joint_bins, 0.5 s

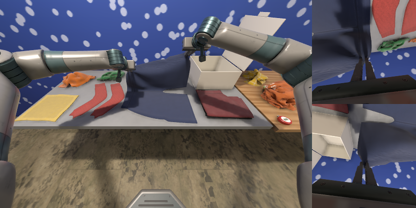R joints 102 37 -85 95 53 -73 63, 833 -198 288, 82 0 -58, -1 100 0, 10. L joints 103 36 -103 100 45 -64 79, 830 184 183, 82 0 -57, 0 100 0, 11. Torso joints 556. Base. Head 0 43. Camera 140 0 507, 73 0 -68, 0 -100 0

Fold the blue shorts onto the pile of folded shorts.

126 141 130 165 124 112 147 11 128 137 127 159 118 113 145 12 128 128 128 128 128 128
